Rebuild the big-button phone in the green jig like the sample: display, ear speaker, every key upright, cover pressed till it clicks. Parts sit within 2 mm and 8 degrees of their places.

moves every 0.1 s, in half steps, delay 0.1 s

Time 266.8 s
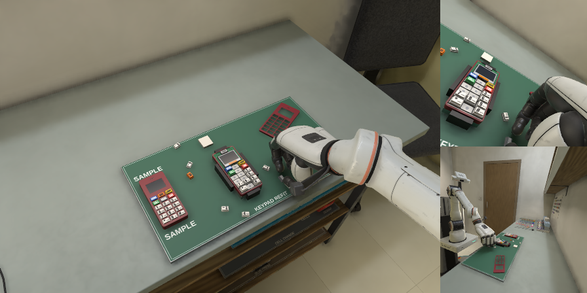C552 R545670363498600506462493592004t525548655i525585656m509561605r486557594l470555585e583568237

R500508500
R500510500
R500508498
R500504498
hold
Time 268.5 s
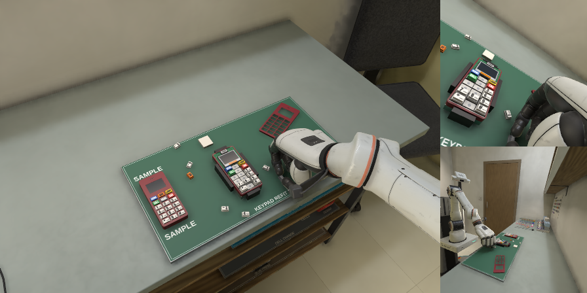C552 R545672363497600506462493592000t524551655i526582657m509562602r486557591l470556582e583568238

Rt501503499m500500496r499501496l500501497
Rm500501496l500501497
hold
R500490500r500501498
R500478500
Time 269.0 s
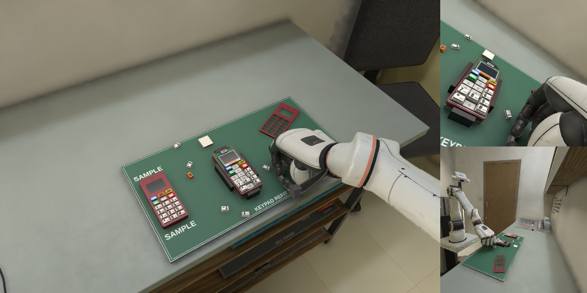C552 R545672363497600506462493592000t525551655i525582657m509563596r486558586l469557578e583568238

R498466498500496500500
R496460498500490500500
R488460501500478500500
R480462504500466500500
R474476503500456500500
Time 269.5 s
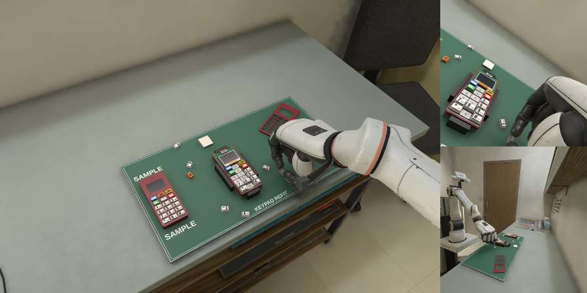C552 R543662364497600506451493587000t525551655i526582657m509563596r486558585l469557577e583568238

R470488503500448500500
R466498505498442502500
R464500506498438502500
R462500504498438502500
R462500504498438502500
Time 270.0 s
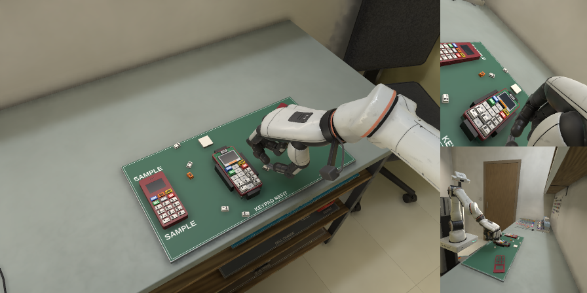C552 R533660365495600504412494546000t525551655i526582657m509563596r486558585l469557577e581569253

R462502504498436502500
R464502504498438502500
R464500502498438502500
R462500502496438500500
R466502501496444500500
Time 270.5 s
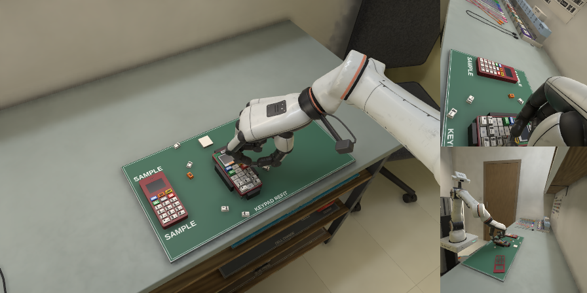C552 R523660365494600501401494489000t525551655i526582657m509563596r486558585l469557577e577576275

R470502501498452500500
R478506500498464500500
R486516499496476500500
R492520499498486500500
R496518498
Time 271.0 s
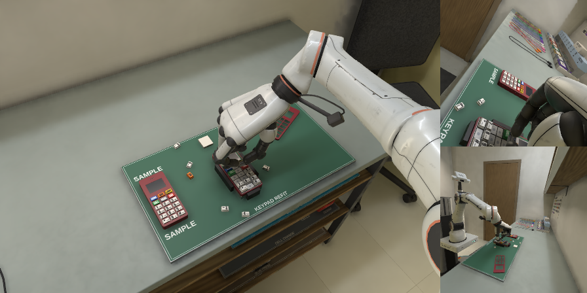C552 R517663366494600497409493460000t525551655i526582657m509563596r486558585l469557577e572583286

R498510498500498500500
hold
hold
hold
R502500498500496500500
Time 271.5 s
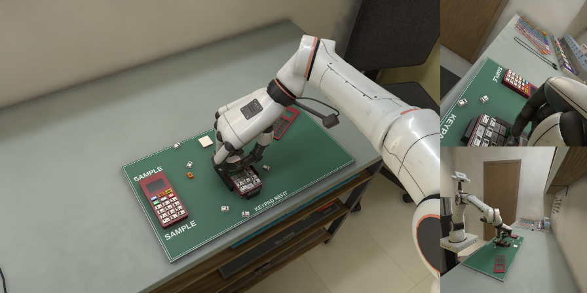C552 R517664366494600497409493459000t525551655i526582657m509563596r486558585l469557577e572583287

R502502498500494500500
R502504498
Rt500504498i501497499
hold
hold
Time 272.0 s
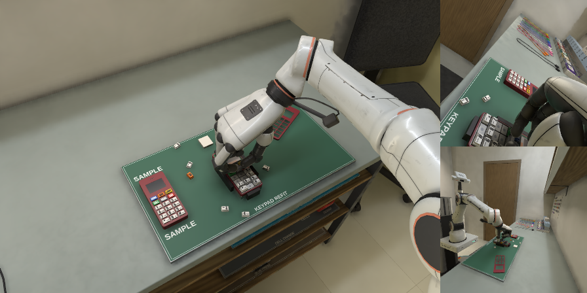C552 R517665366494600497410493456000t524551655i526582657m509563596r486558585l469557577e571584288

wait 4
Rt500502499i500498499
Rt500499500i500501500
hold
Rt500498500i500502500
Rt500498500i500502500
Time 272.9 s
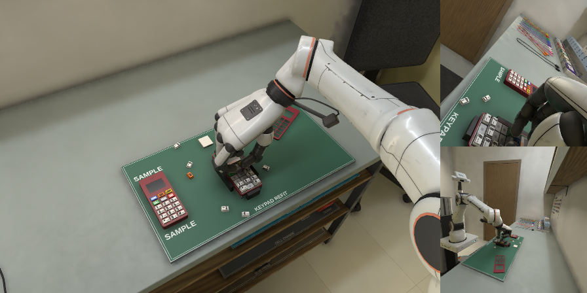C552 R517665366494600497410493456001t524550655i526583657m509563596r486558585l469557577e571584288

Rt500498500
Rt500498500
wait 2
R502488500i499501500
R502476498
R501476492500502500500i500501500m500499504r500500503l500500502
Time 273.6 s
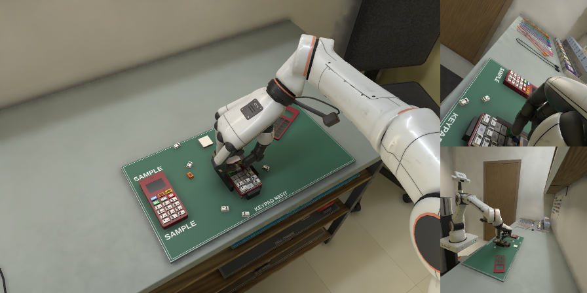C552 R517663366494600497410493457005t524548655i525585657m509563596r486558585l469557577e572583287

R502484482500508500500m500500503r500498504l501498504
R507492465500516500500i500500499m499501505r500498505l501498504
R511494449500524500500m499500506r500499504l501498504
R513498430500534502500m500499505r500500503l500500503
R514500420500540502500m500500503r500500503
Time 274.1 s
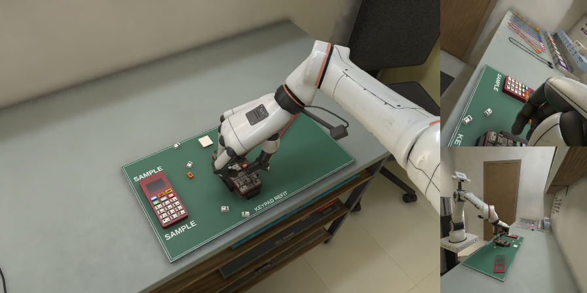C552 R519661353493600498403493478005t524548655i525586657m509561604r486557592l470555583e576575272

R513510424500536500500m500500502r500501502l500501502
R510522439500530500500
R508530457500520500500
R505528473500512500500
R503524486500506500500
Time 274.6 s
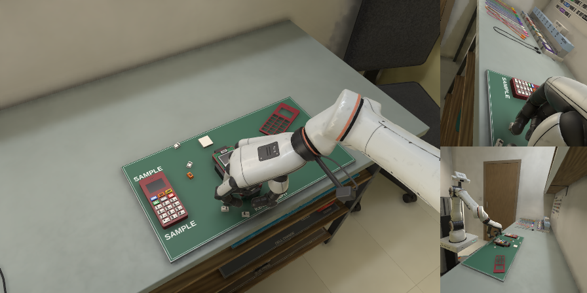C552 R521668340493600500400493500005t524548655i525586657m509561605r486557593l469556585e580569252

R501516492
R502508496500500500500
hold
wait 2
R502506500
R502512500
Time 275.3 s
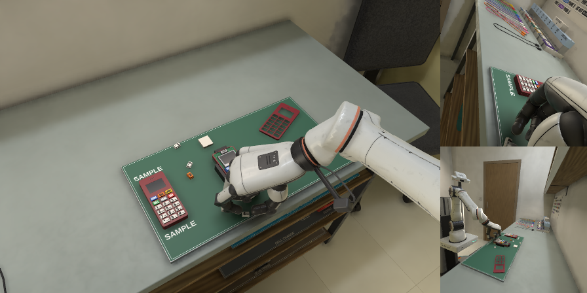C552 R521669340493600500400493500005t524548655i525586657m509561605r486557593l469556585e580569252

R502512500
R500506498
hold
hold
R502498500
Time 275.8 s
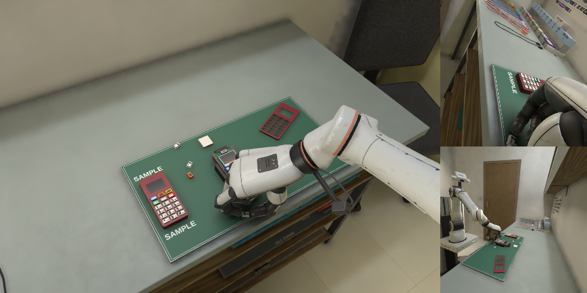C552 R521672340493600500400493500005t524548655i525586657m509561605r486557593l469556585e580569253

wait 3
Rt500505500i500495500
hold
Ri501495500
Rt500499500i500498500
Rt500500499i500497498m500501499r500500499l501500499
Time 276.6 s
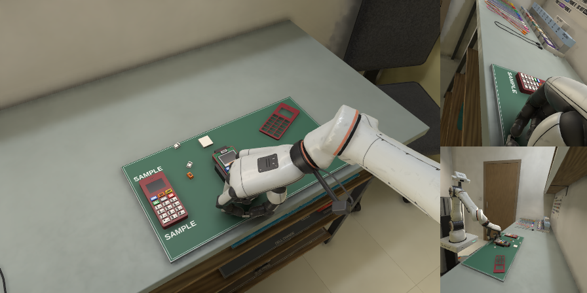C552 R521672340493600500400493500000t524551655i526582657m509561605r486557593l469556585e580569253

Rt500501499m500500496r500500496l501500496
Rt501503499i501497499m500500495
Rm500500495r500500496l500500496
Rm500500496r500501496l500501497
Rm500500496l500501497
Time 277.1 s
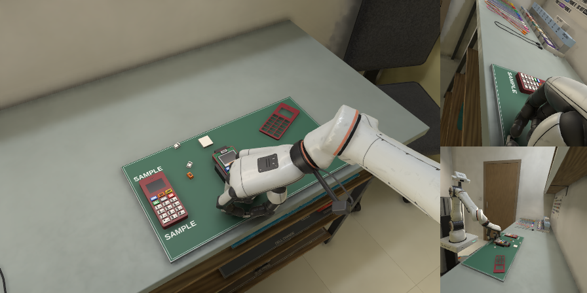C552 R521672340493600500400493500000t524550655i526581657m509562598r486558587l470557579e580569253

Rm500501497r499501497
R500494498
R502482498
R500470504500498500500
R497462512500492500500
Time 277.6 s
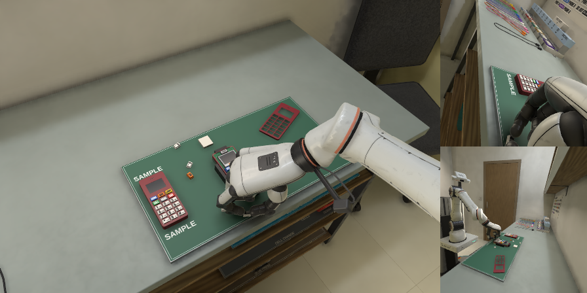C552 R521667340493600500400493499000t525550655i526581657m509563596r486558585l469557578e580569252

R493460527500482500500
R488462545500470500500
R484472558500460500500
R482488564498458500500
R485502554498464500500
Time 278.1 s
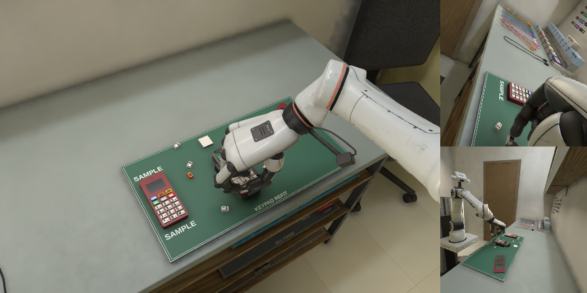C552 R518660352493600498405493471000t525550655i526581657m509563596r486558585l469557578e575574270

R492514537500474500500
R494518521500484500500
R497516510
R500510504500498500500
R502504500
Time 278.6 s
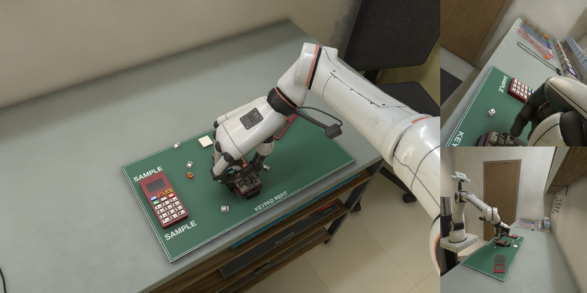C552 R516664358494600497410493458000t525550655i526581657m509563596r486558585l469557578e572580281

hold
hold
R500502498502498500500
R500506498
R500506498
hold
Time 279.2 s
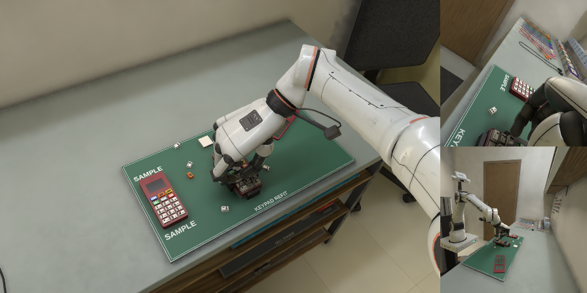C552 R516665358494600497410493457000t525550655i526581657m509563596r486558585l469557578e572580282

R502500498
hold
hold
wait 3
Rt501502499i500498499
Rt500501500i500499500
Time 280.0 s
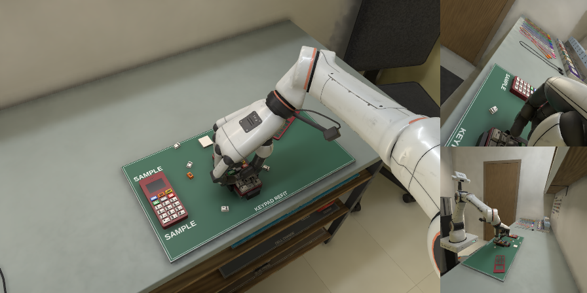C552 R516665358494600497410493457000t525550655i526581657m509563596r486558585l469557578e572580281

Rt500499500i500501500
Rt500498500i500502500
Rt500497500i500503500
Ri500502500
hold
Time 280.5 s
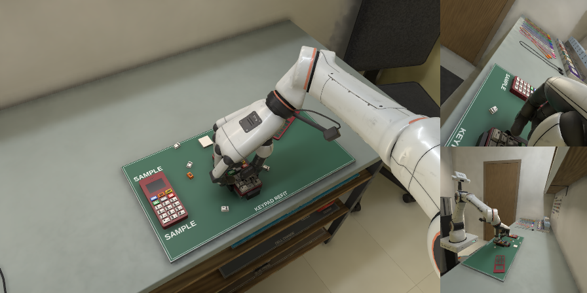C552 R516665358494600497410493457004t525549654i526584657m509563596r486558585l469557578e572580281

hold
R502486498t500498501i500501500
R502476500t500497501
R504476502500504500500t500499500m500500503r500499503l500499502
R508486503500510500500t500501500i499500500m500499506r500500503l501498503
R515492509500522500500i499500499m500499507r500501505l501498504
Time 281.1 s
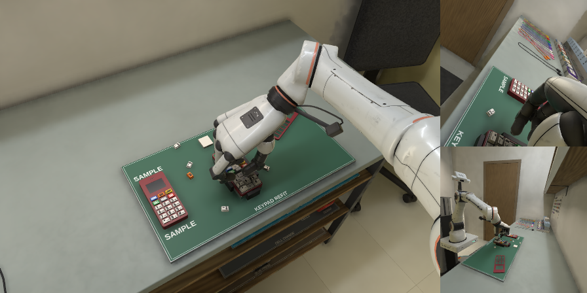C552 R517662359494600498409494459006t525546655i526585657m509563597r486557587l469556579e573579280

R523496512500534500500m500499505r500500503l501499503
R532498517500546502500m500500503r500500503l501500503
R536498523500554502500m500501502r500500503
R541498524502558500500m500501502r500500503l500501502
R538498522502558500500r500499502
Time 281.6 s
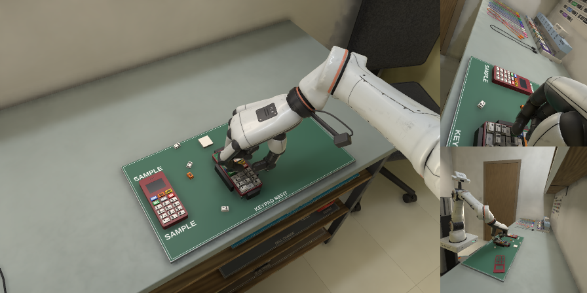C552 R524661364493600499400493497005t525548655i525585657m509562604r486558592l470555584e578574271

R538496522504558500500
R538498522504558500500
R532508519504550500500
R527518513504542500500
R519526510502528500500
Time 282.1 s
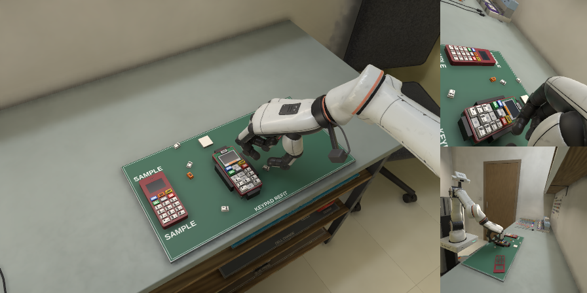C552 R534664370494600503413494549005t525548655i525585657m509562605r486557594l469556585e581570259

R513528505502518500500
R508526503502510500500
R504516500504506500500
R502508500502502498500
hold
